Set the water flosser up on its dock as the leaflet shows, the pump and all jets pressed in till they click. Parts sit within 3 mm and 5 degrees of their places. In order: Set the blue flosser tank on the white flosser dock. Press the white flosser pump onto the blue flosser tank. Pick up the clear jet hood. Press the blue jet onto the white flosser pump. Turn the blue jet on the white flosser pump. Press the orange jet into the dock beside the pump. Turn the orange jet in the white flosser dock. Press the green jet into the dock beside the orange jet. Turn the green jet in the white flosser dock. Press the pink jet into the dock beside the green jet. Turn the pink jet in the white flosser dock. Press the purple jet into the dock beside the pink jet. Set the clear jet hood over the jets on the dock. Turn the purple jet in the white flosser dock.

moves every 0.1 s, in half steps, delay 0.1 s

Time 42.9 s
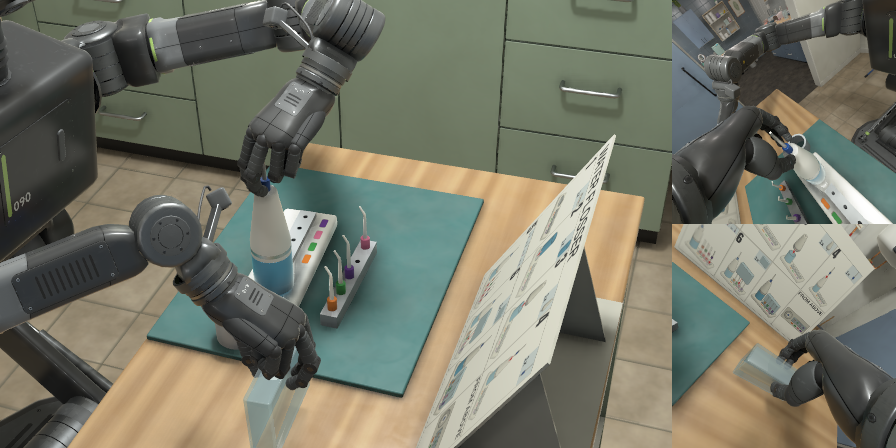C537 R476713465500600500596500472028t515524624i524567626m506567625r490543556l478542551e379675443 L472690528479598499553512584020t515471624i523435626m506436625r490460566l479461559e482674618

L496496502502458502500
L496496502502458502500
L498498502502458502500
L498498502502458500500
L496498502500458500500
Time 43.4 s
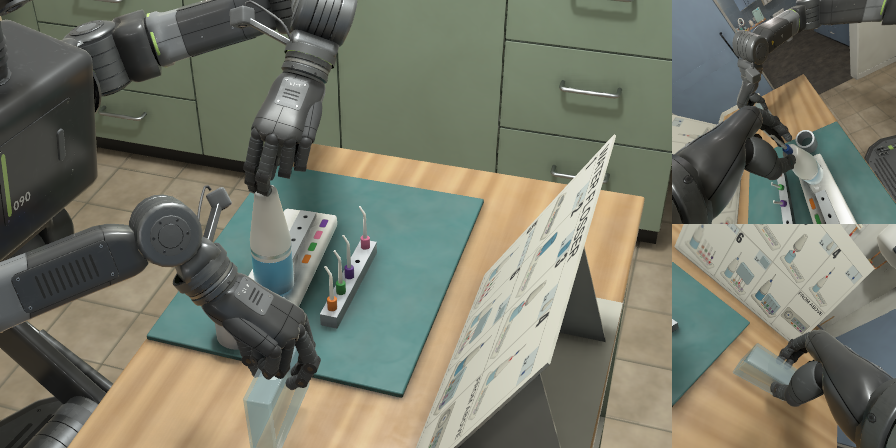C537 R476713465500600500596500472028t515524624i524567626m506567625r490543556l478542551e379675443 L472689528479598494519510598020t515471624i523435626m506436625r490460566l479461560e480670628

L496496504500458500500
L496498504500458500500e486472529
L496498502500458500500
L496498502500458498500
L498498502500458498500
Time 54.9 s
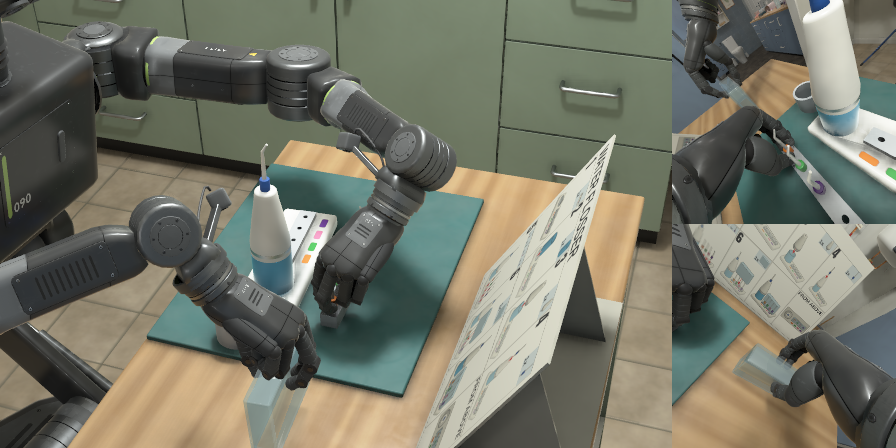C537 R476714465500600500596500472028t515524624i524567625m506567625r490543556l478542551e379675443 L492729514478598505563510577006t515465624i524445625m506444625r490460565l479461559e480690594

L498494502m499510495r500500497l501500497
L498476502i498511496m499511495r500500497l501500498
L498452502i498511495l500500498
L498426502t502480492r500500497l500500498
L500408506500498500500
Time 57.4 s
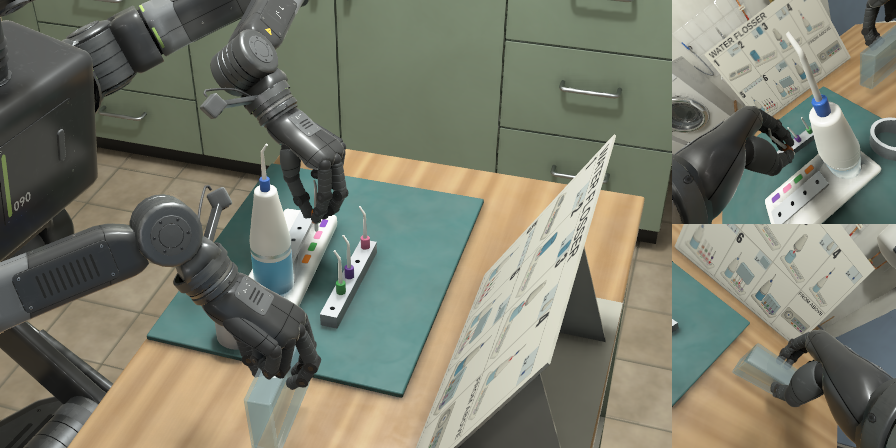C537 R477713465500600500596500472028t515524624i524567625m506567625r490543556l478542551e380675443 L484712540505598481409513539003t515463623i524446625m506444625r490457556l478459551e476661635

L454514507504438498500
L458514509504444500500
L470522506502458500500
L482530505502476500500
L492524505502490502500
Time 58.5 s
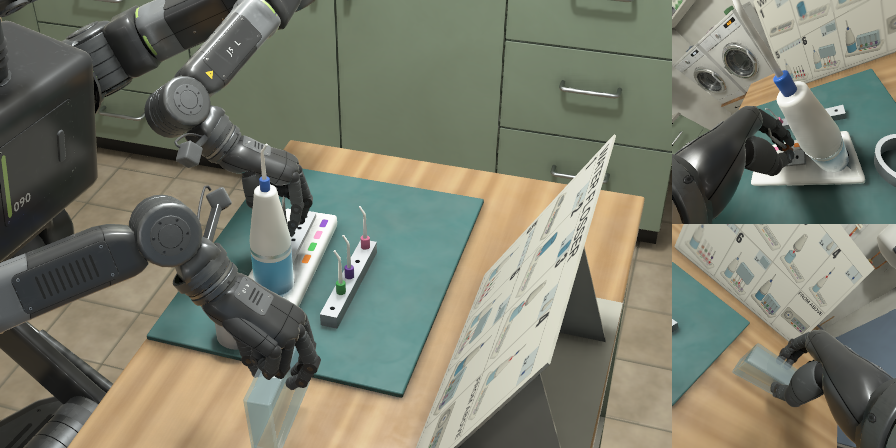C537 R476713465500600500596500472028t515524624i524567625m506567625r490543556l478542551e380675443 L475719542514598487401513495003t515463623i524446625m506444625r490457556l478459551e477657616

L498506502504500502500
L498506502
Rt502515497i498493499 L498508502502500502500
L498508502
L498510502m499512493
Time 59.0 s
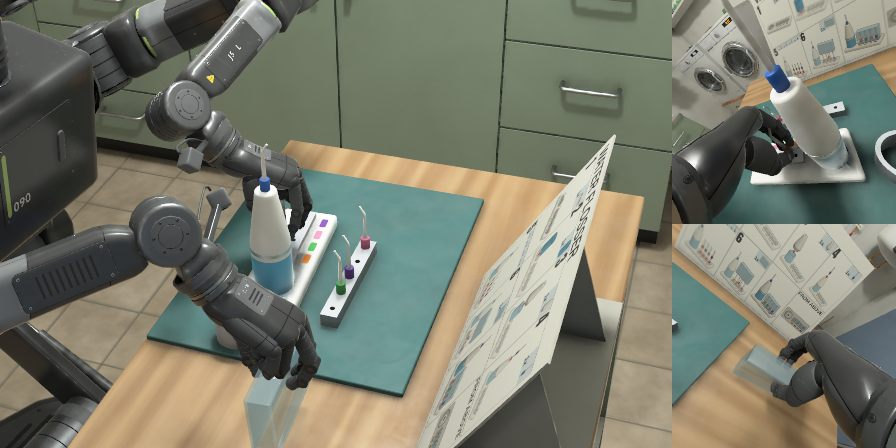C537 R476714465500600500596500472028t515524624i523567625m506567625r490543556l478542551e380675443 L475721542513599490401512495003t515463623i524446625m506444625r490457556l478459551e477658615

L498510502
L498510502
L498508502
L498508502
L498510502
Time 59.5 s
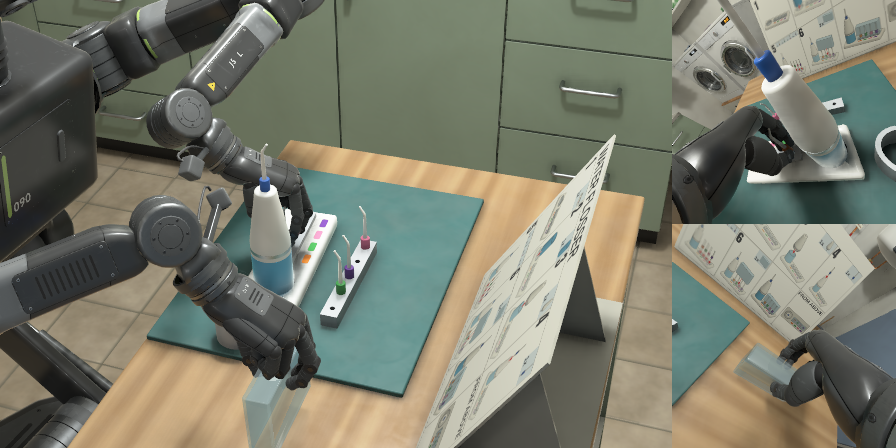C537 R476714465500600500596500472028t516524624i523567626m506567625r490543556l478542551e380675443 L475723542513599489401512495003t515463623i524446625m504444625r490457556l478459551e477659614

L498512502
L498514502e502504496
L500512502e500500496
Rt500515496i500492498 L498512502
L498516502
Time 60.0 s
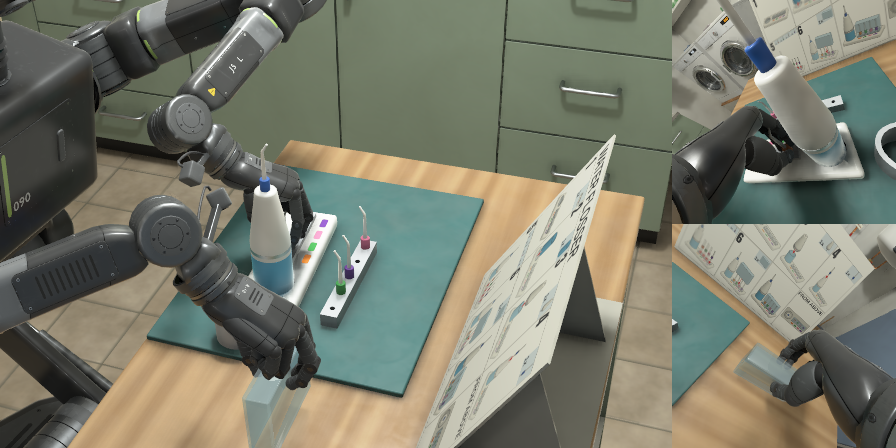C537 R476713465500600500596500472028t516524624i523567626m506567625r490543556l478542551e380675443 L475725542513599489401513495002t516462623i524445625m504444624r490457556l478459551e478660613

L498518502
L500520502
L500518502
L498522504
L500498502500500500500m501510496
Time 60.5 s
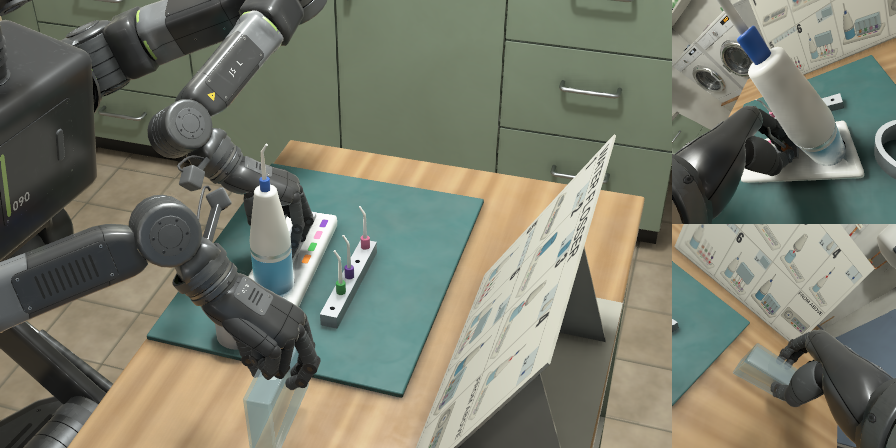C537 R476713465500600500596500472028t515524624i524567626m506567625r490543556l478542551e380675443 L475727542514598489401513495002t516462623i524445625m504444624r490457556l478459551e478661613

L500498502
hold
hold
hold
hold
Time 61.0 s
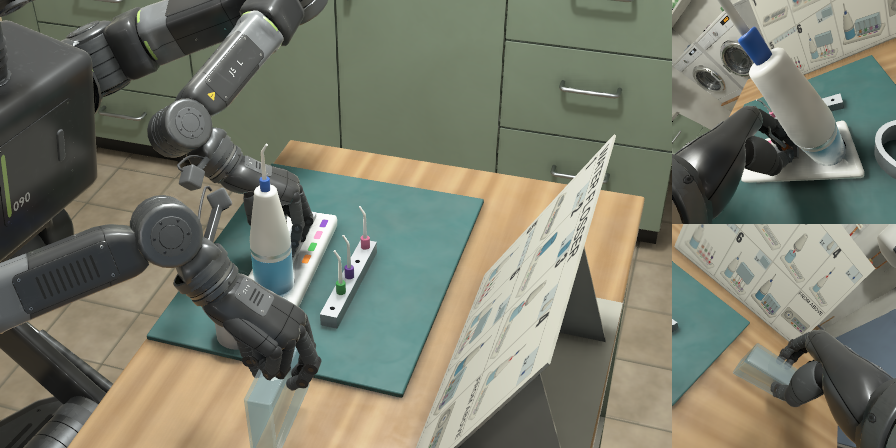C537 R476714465500600500596500472028t515524624i524567626m506567625r490543556l478542551e380675443 L475727542514598489401513495003t516462623i524445625m505443625r490457556l478459551e478661613

L498498502
hold
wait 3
Lt501489496i498506498m500507497
Lt500499500i500501500m500501500
Lt500501500i500499500m500499500
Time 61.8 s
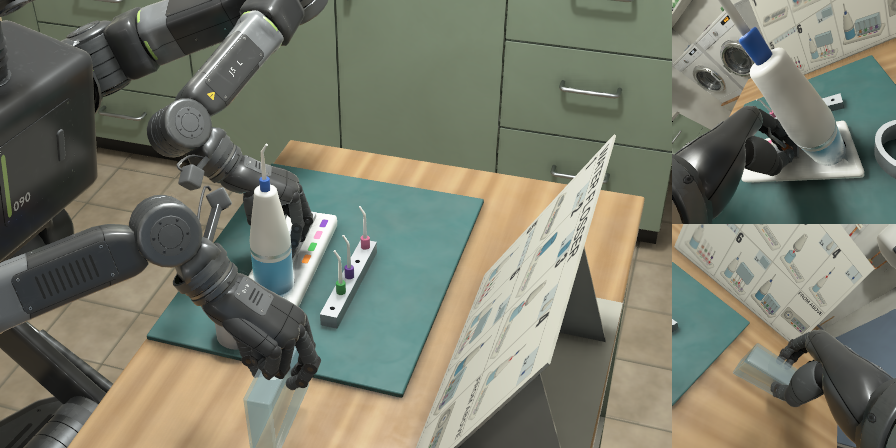C537 R476713465500600500596500472028t515524624i524567626m506567625r490543556l478542551e380675443 L475727542514598489401513495006t516464624i525444626m505442625r490457556l478459551e478660613

Lt500501500i500499500m500498500
Lt500502500i500498500m500498500
Lt500502500i500497500m500497500
Lt500506500i500492499m500494500r500501502l500501502
Lm501494500r500502506l500502505
Lt500504501i499496500m501497500r500501504l500501504
Lr500503504
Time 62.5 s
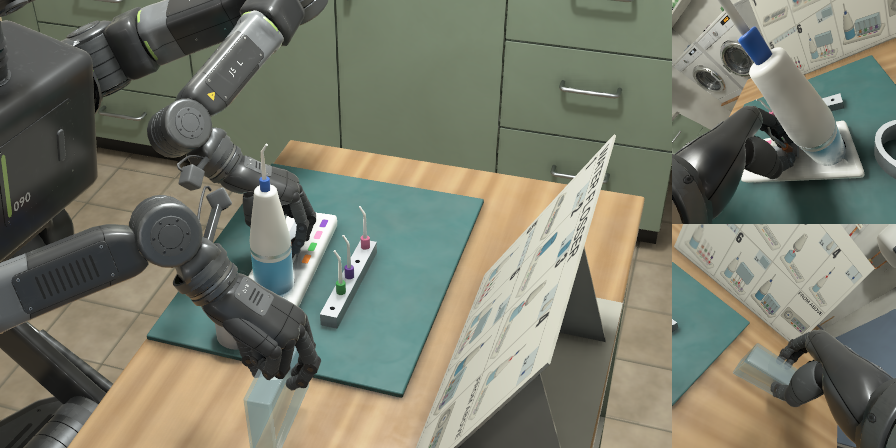C537 R476714465500600500596500472028t515524624i524567626m506567625r490543556l478542551e380675443 L475727542514598489401513495019t516469624i524436625m506435625r490459559l478460554e478661613

L500498502500502500500r500502504l501500502
L500498502498508502500
L500498504496518502500
L500498506494528504500r500500502l500500502
L500496506492534505500
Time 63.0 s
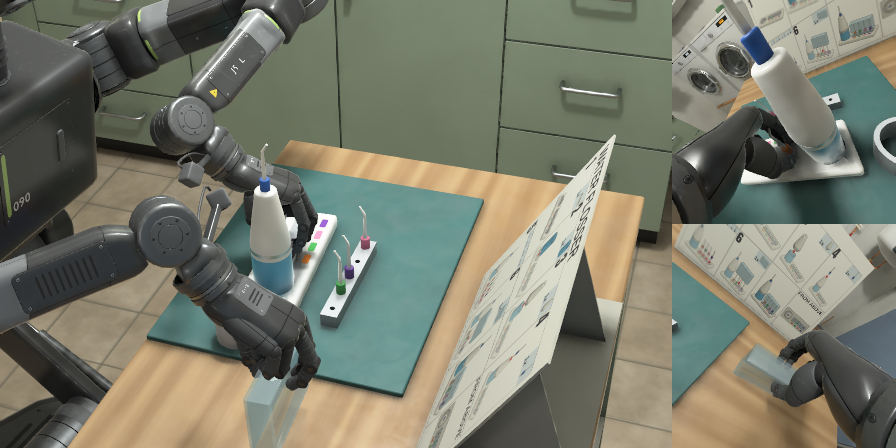C537 R476714465500600500596500472028t515524624i524567626m506567625r490543556l478542551e380675443 L475727542511598487401512503020t515470624i523436625m506435625r490461564l479460557e478662619

L500494506490538505500r500499501l500500502
L500496506492538503500r500499501
L500498504496540502500e494514565
L500498502498540502500
L500496502498540500500
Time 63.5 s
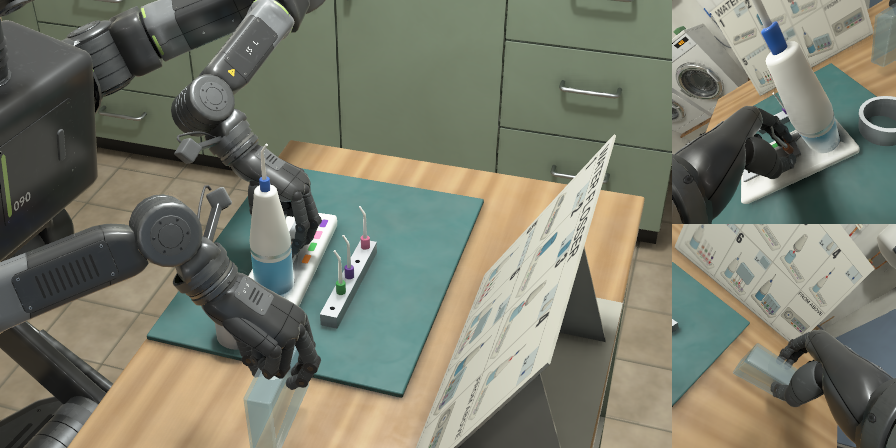C537 R476713465500600500596500472028t515524624i524567626m506567625r490543556l478542551e380675443 L475726543503598480406510534020t515470624i523436625m506435625r490460566l478460559e478665635

L500498502498540500500
L500500502500540500500
L502498502500540500500
L500498502500538500500e488504537
L500498502500534500500
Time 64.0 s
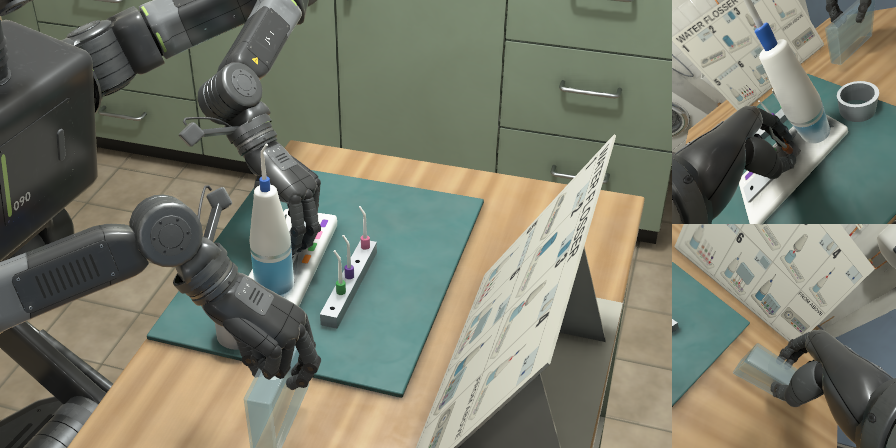C537 R476714465500600500596500472028t515524624i524567626m506567625r490543556l478542551e380675443 L475726543496598480423510563020t515470624i523436625m506435625r490460566l478460559e475669646

L500498502498526500500
L500496500498516500500
hold
hold
hold
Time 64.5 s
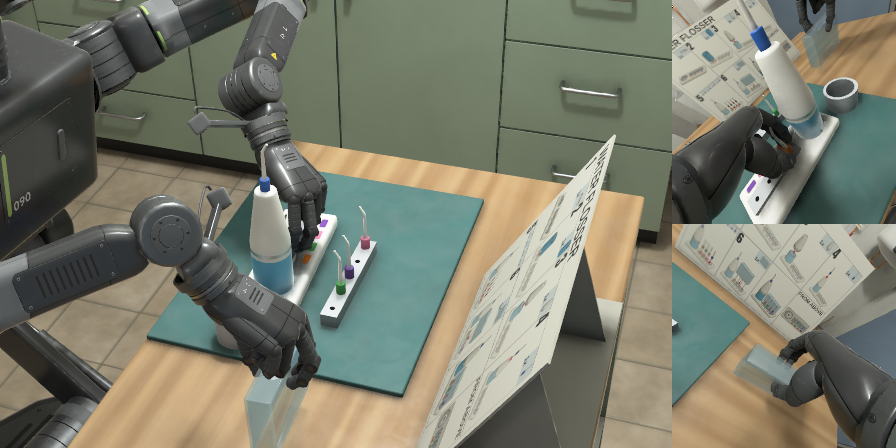C537 R476713465500600500596500472028t515524624i524567626m506567625r490543556l478542551e380675443 L475726543492598480435510575020t515470624i523436625m506435625r490460566l478460559e474670649

hold
hold
L498500500
L496500500
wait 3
Lt500495500i500504500m500505500
hold
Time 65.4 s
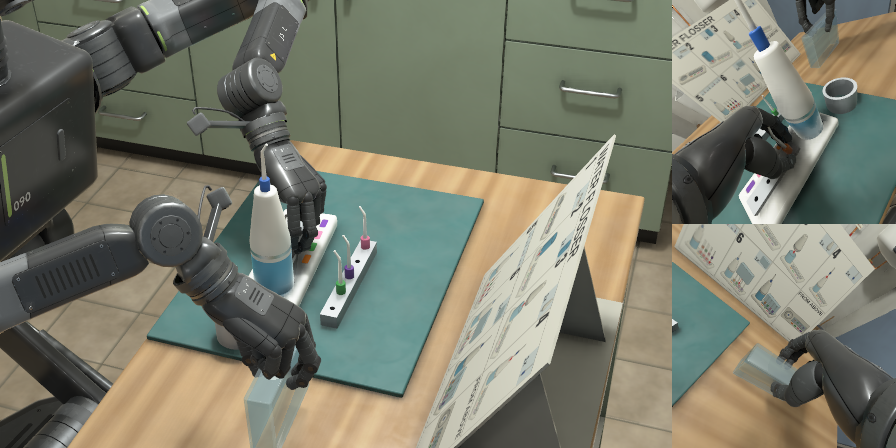C537 R476713465500600500596500472028t515524624i524567626m506567625r490543556l478542551e380675443 L475726543492598480434510575018t516469625i523437625m506436625r490460566l478460559e474670648

Lt499495500i500505500m500505500
Lt499495500i500505500m500505500
Lt500495500i500505500m500501500
Lt500499500i500505500m500500499
Lt500498499i500501500m500503499
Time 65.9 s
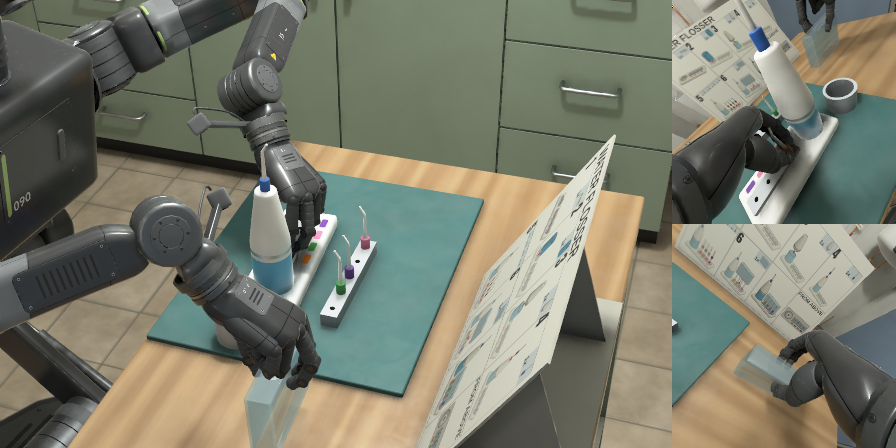C537 R476713465500600500596500472028t515524624i524567626m506567625r490543556l478542551e380675443 L475726543492598480434510575007t515464625i524443626m506440626r490460566l478460559e474670648

Lt501492498i499503499m500506498r500500499
Lt501487496i499504498m500508497r500500497l500500497
Li499505498l501500497
L498498502500498500500i499505498m499508497r500500497
L498498502500490500500r500500497l501499498
L498500502500480500500l500500498
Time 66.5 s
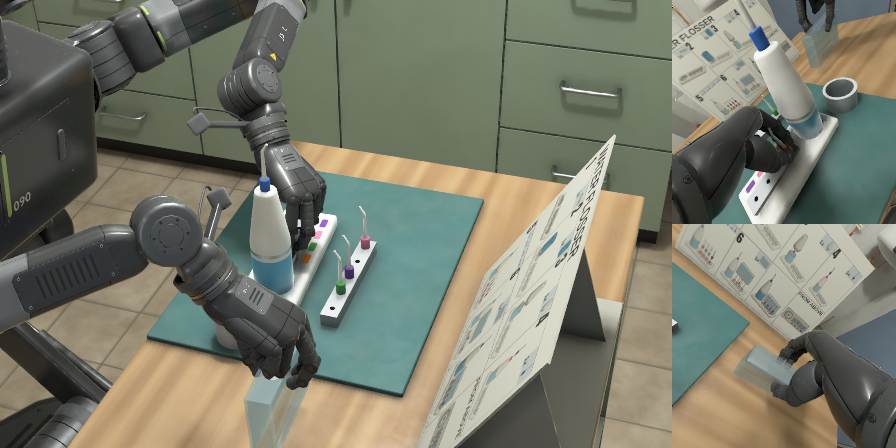C537 R476714465500600500596500472028t515524624i524567626m506567625r490543556l478542551e380675443 L475726543493598480434510574005t515462625i524444625m506441626r490460563l479460556e475670648

L498500500500470500500r500500497l500500498
L498500500500464500500r500500497l500500498
L498500500500460500500t502487495i499505498m500509496l500499498
L498500500500458500500t502485495i499506498r500499498l500499498e511484455
L498500500502458500500t503484494m500510495r500499498l500499498
